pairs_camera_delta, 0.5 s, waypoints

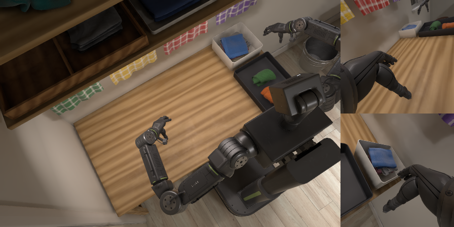R 581 -430 1533, 1 32 95, -85 -50 17, 81, tips 13 -10 103, 17 89 104, 3 90 105, -10 90 102, -24 88 86. L -11 78 1375, 44 28 85, -12 96 -25, 81, tips 12 10 103, 18 -89 104, 3 -89 105, -11 -90 102, -23 -88 86. Base. Camera 2288, -10 -36 -93

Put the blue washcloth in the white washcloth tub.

R: position x=+33 y=-26 z=+26 rotation rx=-0.2 ry=-1.1 rz=-2.4 thumb thumb_x=+0 thumb_y=+0 thumb_z=+0 index index_x=+0 index_y=-1 index_z=+0 middle middle_x=+0 middle_y=+0 middle_z=+0 ring ring_x=+0 ring_y=-1 ring_z=+0 little little_x=+0 little_y=+0 little_z=+0 | L: position x=+2 y=-1 z=+0 rotation rx=+0.2 ry=+1.1 rz=+2.7 thumb thumb_x=+0 thumb_y=+0 thumb_z=+0 index index_x=+0 index_y=+0 index_z=+0 middle middle_x=+0 middle_y=+0 middle_z=+0 ring ring_x=+0 ring_y=+0 ring_z=+0 little little_x=+0 little_y=+0 little_z=+0
